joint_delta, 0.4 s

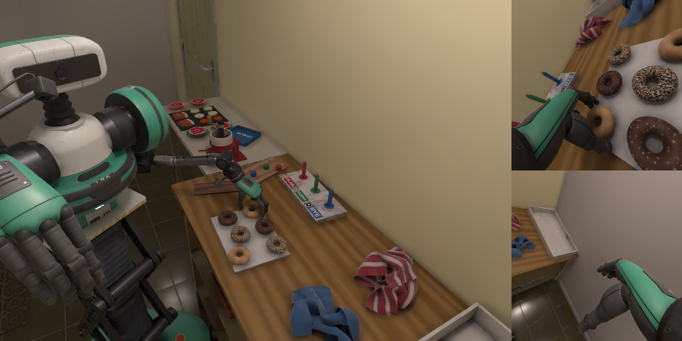R joints -5 132 36 100 117 -71 33, 448 -262 537, 0 0 -100, 100 0 0, 96, tips 15 -12 123, 21 106 124, 4 106 125, -13 107 122, -28 104 102. L joints -37 12 37 128 35 -62 -9, 272 435 32, 0 2 -100, -98 -20 -1, 78, tips 15 -2 126, 24 -96 126, 7 -95 126, -10 -40 65, -21 -39 59. Torso joints 372. Base. Camera 785 -367 841, -44 71 -55, 85 53 0

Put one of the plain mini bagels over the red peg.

L500500500501500499500489t500495499i500509499m500509500r500500501l500500501 B500500500
